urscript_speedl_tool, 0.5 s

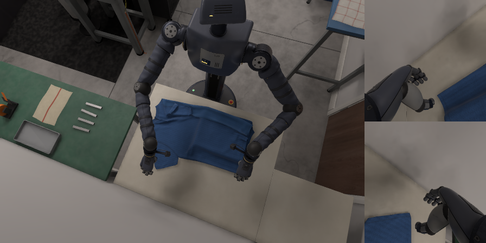R -267 1250 66, 0 100 0, -35 0 -94, 61, tips 15 9 124, 21 85 125, 4 85 126, -13 85 122, -28 87 109. L 231 1248 42, 0 100 0, 34 1 94, 50, tips 15 -14 124, 21 -80 125, 4 -79 125, -13 -80 121, -28 -82 109. Base. Camera 2196, -7 96 26, 100 8 0

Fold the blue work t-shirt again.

speedl(in_tool([0.000, 0.001, 0.090, 0.00, 0.00, 0.00]), a=5) # right
rq_move(93) # right
set_thumb([0.000, 0.000, 0.000]) # right
set_index([0.000, 0.000, 0.000]) # right
set_middle([0.000, 0.000, 0.000]) # right
set_ring([0.000, 0.000, 0.000]) # right
set_little([0.000, 0.000, 0.000]) # right
speedl(in_tool([0.000, -0.001, 0.092, 0.00, 0.00, 0.00]), a=5) # left
rq_move(121) # left
set_thumb([0.000, 0.000, 0.000]) # left
set_index([0.000, 0.000, 0.000]) # left
set_middle([0.000, 0.000, 0.000]) # left
set_ring([0.000, 0.000, 0.000]) # left
set_little([0.000, 0.000, 0.000]) # left
set_base([0.000, 0.000, 0.000])
